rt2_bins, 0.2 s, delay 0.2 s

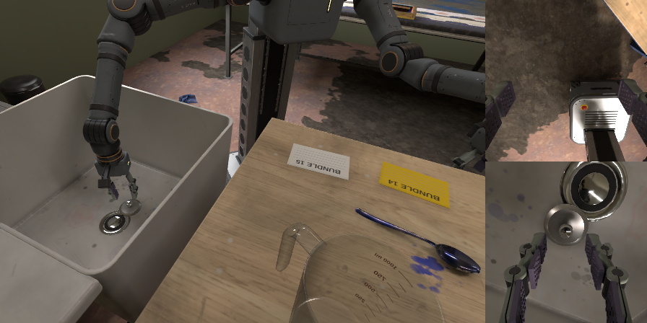R 269 -643 77, 4 -1 -100, -26 -96 0, 44. L 641 216 239, 0 0 -100, 0 -100 0, 106. Camera 883 -523 717, -67 29 -68, 36 93 5

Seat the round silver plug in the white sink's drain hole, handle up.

0 127 129 115 128 128 128 169 128 128 128 128 128 128 0
